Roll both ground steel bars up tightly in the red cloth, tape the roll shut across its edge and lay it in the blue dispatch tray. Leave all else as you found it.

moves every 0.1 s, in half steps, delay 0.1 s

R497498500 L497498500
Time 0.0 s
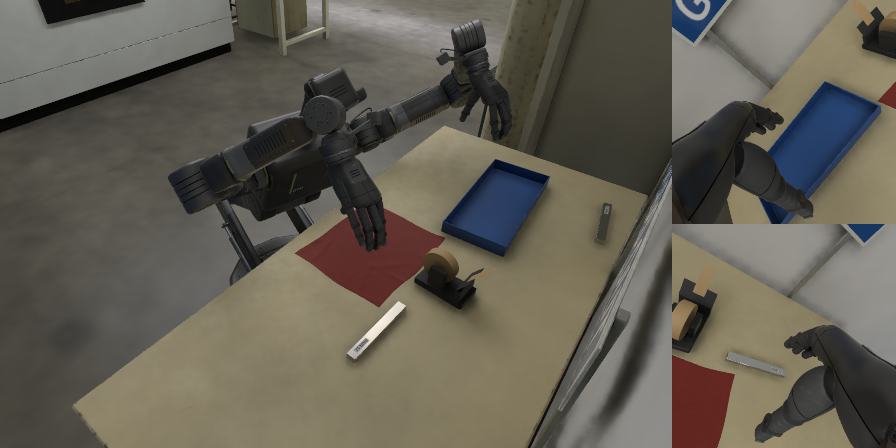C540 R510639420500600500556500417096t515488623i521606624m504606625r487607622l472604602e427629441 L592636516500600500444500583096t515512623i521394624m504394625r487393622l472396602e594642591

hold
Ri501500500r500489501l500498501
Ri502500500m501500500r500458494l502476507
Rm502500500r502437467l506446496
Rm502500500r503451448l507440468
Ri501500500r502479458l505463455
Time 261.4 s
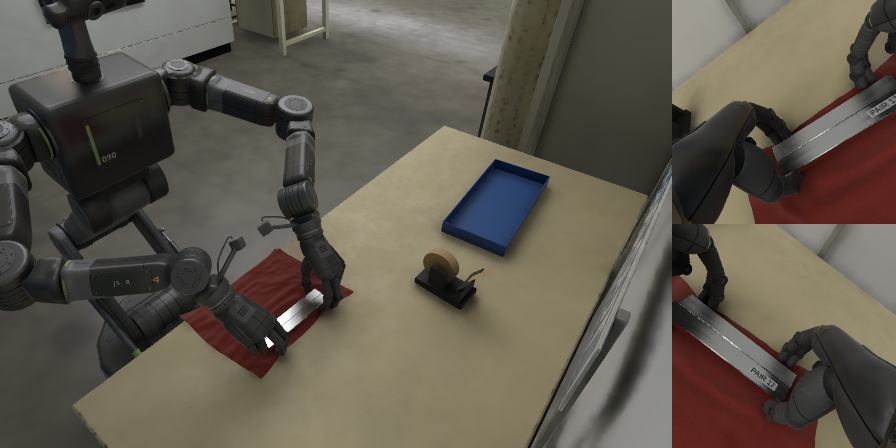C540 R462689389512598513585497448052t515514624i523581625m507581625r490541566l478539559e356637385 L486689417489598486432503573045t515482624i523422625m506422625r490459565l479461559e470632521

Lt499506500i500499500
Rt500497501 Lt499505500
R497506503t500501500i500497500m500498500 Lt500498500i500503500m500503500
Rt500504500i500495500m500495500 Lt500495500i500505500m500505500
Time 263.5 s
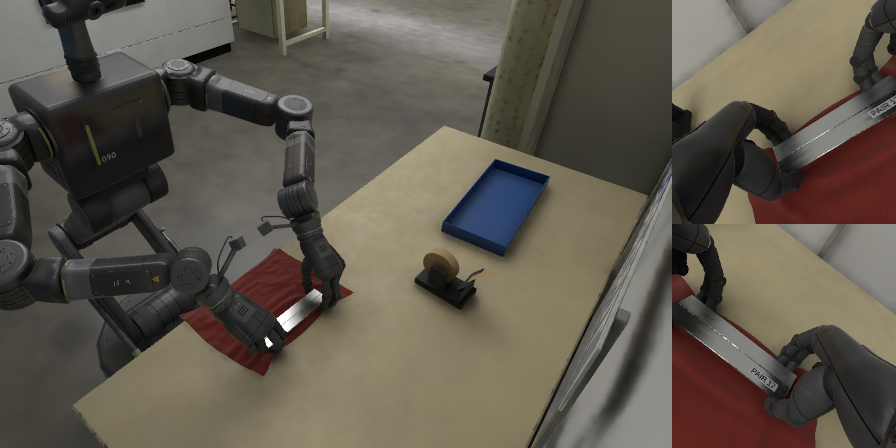C540 R462689389512598513585497448039t515518624i523573625m506569625r491541562l480539556e356637386 L487689417489598486432503573038t516480624i524427625m506428625r490460558l479461553e470632521

hold
Rt503539487i499481495m499480493r500500497l500501498 Lt503462487r499499499l500499499
hold
hold
Rr500501498l500501499 Lr500498499l500499499
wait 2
R499500501r499501499l500501499 L499494501
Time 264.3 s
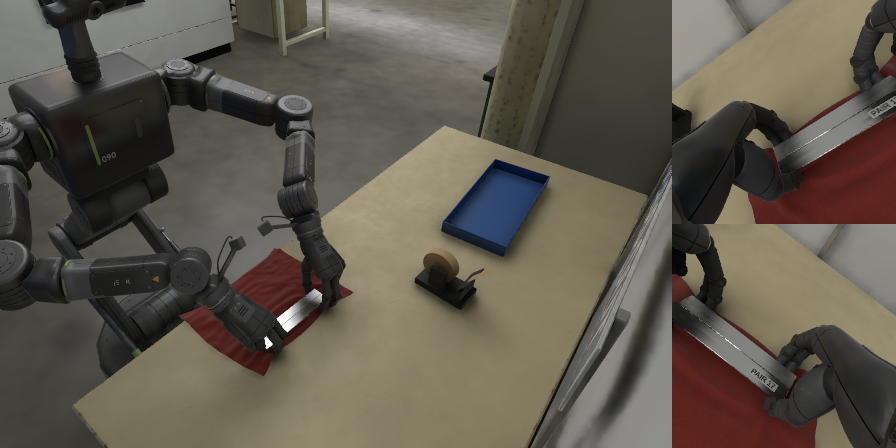C540 R462689389512598513585496448039t515517625i524573625m506569625r490541557l479541552e356637385 L487689417489598486432503573038t516480624i524427625m506428625r490457556l478458550e470632521

R499492501 L499486501
R499482501 L499476501
R497476503t503537489i498482496m500481493r500501499 L499470501m500520493
R497476503t502532492i499485497m500483494
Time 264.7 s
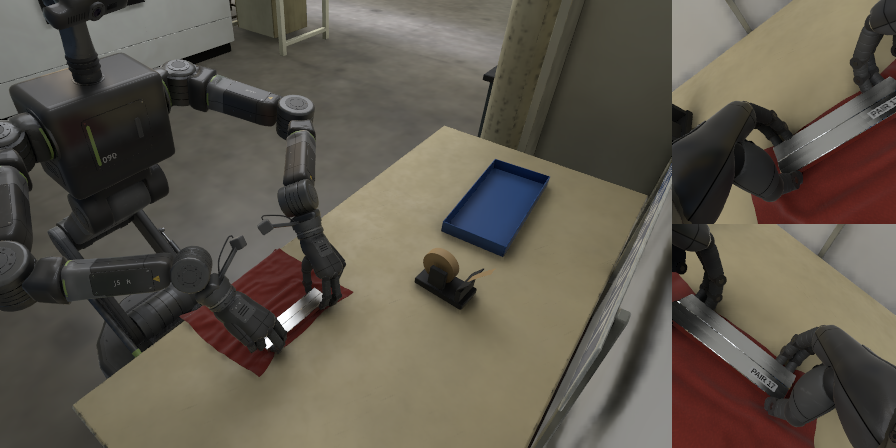C540 R462687389511598513585497448039t515517625i523573625m506569626r490542556l478542551e356636385 L487686417489599487432503573038t516480624i524427625m506428625r490457556l478458550e471631521

Rt503535490i499483496m500482493 L497486503
Rt503539488i498481495m499480492r500501500 Li497520495
Rt503541487i498480495
Rm499480492
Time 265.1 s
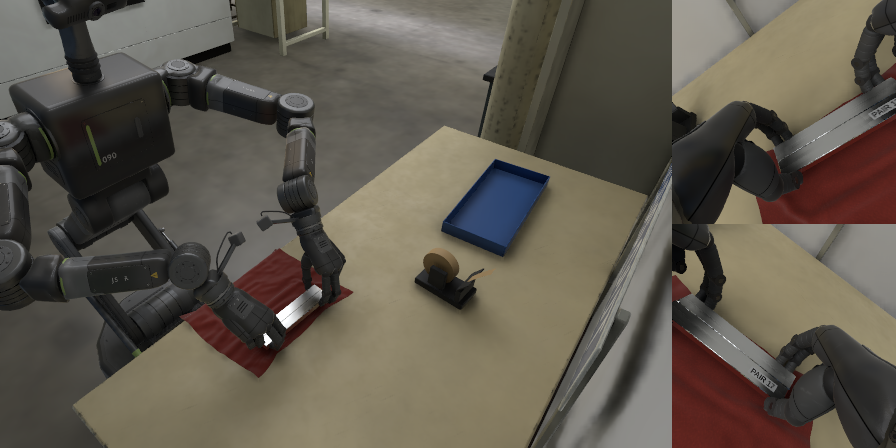C540 R462686389512598513585497448039t516517625i523572626m505569626r490543556l478542551e356636385 L487685417489599486432503573038t516480624i524427626m507428625r490457556l478458550e471631521

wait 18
Rt502540487
hold
hold
Lt502462487m498519493
hold
Li499520495
Lt503462487
hold
hold
hold
hold
hold
hold
hold
hold
hold
hold
hold
hold
hold
hold
hold
hold
hold
Li497520494
hold
hold
Ri498480494
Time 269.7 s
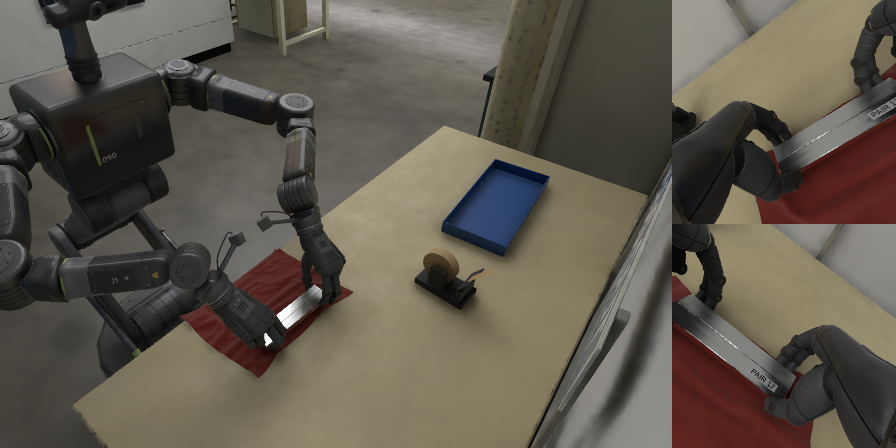C540 R462686389512598513585497448039t515517625i523572625m505569626r490543556l478542551e356636385 L487685417489599486432503573038t515480624i523427626m506428625r490457556l478458550e471631521

Lm500519493
hold
hold
hold
Lt502462487
hold
hold
hold
Li498520495
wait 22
Rt502540487
hold
hold
hold
hold
hold
hold
hold
hold
hold
hold
hold
hold
hold
hold
Rt501540487
hold
hold
hold
hold
hold
hold
hold
hold
hold
hold
hold
hold
hold
hold
hold
hold
hold
hold
hold
Lt501462487
hold
hold
hold
hold
Lt502462487
hold
hold
R503494497500498500500 L503494497i499520494
R508494491500496500500 L507494496499498499500
R514494489 L510494493499496499500
R514494489500496500500 L511494491500496500500
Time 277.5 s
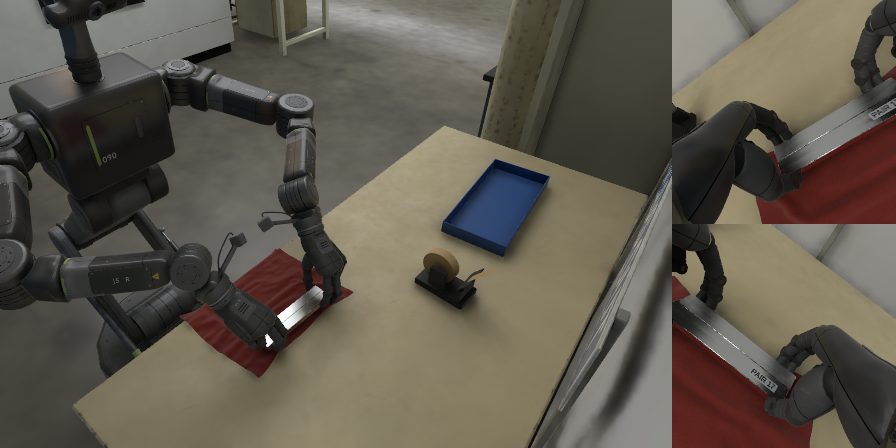C540 R463686388512598514586497449039t515517625i523572625m505569626r490543556l478542551e358636386 L488685416490598486431503572038t515480624i525427626m507428625r490457556l478458550e470631520

R513494487500496500500 L510494490500496500500
R511496489499494499500 L510496493i497519495
R511500491t502540487 L507502496499498499500
R508506494500496500500t501531492i499485496m500484494 L504506499t501471492i498515496m499515495
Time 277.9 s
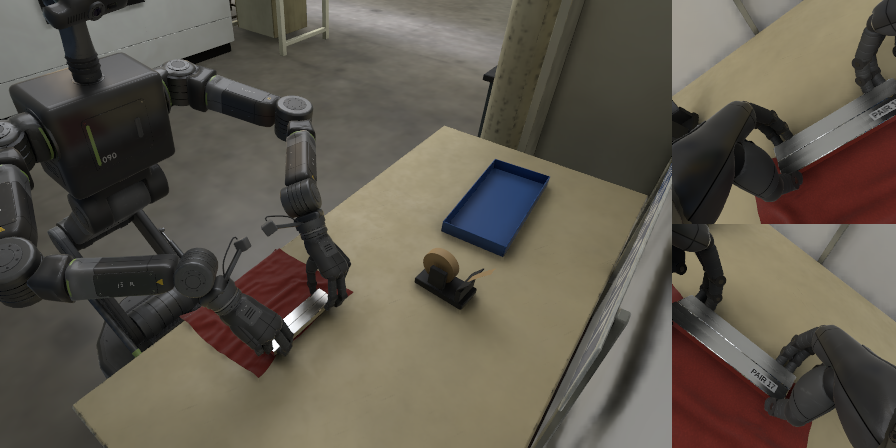C540 R466686386512598514587496451039t515517625i523572625m505569626r490543556l478542551e360636387 L490686414490599486429503570038t515480624i524427626m507428625r490457556l478458550e469631517

R503508497t500511498i500495499m500494498 L500508500t500490498i500505499m500505498
R499508501t500499500i500501500m500501500 L499506501t500501500i501500500m500499500
R497504503t500499500i500501500 Lt500501500i501499500
Rt500499500i500502500m500502500 Lt500501500i500498500m500498500
